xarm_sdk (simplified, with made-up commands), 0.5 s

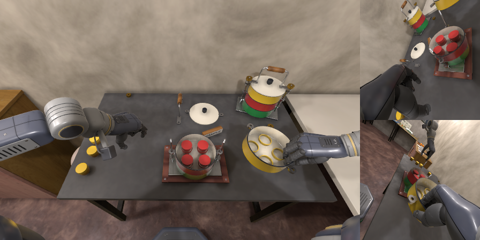R 341 -350 933, 6 26 -96, 23 94 26, 0, tips 18 43 124, 20 55 126, 4 50 123, -12 47 121, -27 50 109. L 409 155 952, 8 7 -99, -67 74 0, 35, tips 15 -12 124, 15 -80 125, 6 -44 74, -10 -40 66, -22 -39 60. Base. Head 0 50. Camera 110 -1 1416, 64 0 -77, 0 -100 0
right.set_servo_cartesian([340.7, -350.1, 933.3, 164.7, -0.2, 166.2])
right.set_gripper_position(0)
right.move_thumb(18.2, 42.6, 124.0)
right.move_index(20.1, 55.4, 126.3)
right.move_middle(3.7, 50.0, 123.0)
right.move_ring(-12.0, 47.1, 121.1)
right.move_little(-27.1, 49.8, 109.1)
left.set_servo_cartesian([409.1, 154.7, 951.6, 179.9, 6.1, -138.0])
left.set_gripper_position(307)
left.move_thumb(14.5, -12.3, 124.3)
left.move_index(14.8, -80.3, 125.4)
left.move_middle(6.3, -43.7, 74.3)
left.move_ring(-10.0, -39.8, 66.0)
left.move_little(-21.6, -38.9, 59.7)
base.move(0.0, 0.0, 0.0)
head.move(0.1, 49.9)

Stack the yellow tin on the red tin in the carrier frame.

right.set_servo_cartesian([319.3, -274.2, 1017.2, 163.7, -0.4, 186.8])
right.move_thumb(18.8, 82.6, 99.0)
right.move_index(19.1, 26.5, 111.4)
right.move_middle(4.7, 44.0, 119.2)
right.move_ring(-11.0, 42.8, 118.6)
right.move_little(-28.1, 49.5, 109.0)
left.set_servo_cartesian([391.9, 268.9, 902.7, 179.9, -2.0, -138.1])
left.set_gripper_position(309)
left.move_thumb(14.7, -11.7, 124.3)
left.move_index(14.8, -80.0, 125.4)
left.move_middle(6.3, -43.8, 73.6)
left.move_little(-21.4, -38.8, 59.7)
base.move(-0.2, -0.1, 0.0)
head.move(0.0, 49.9)
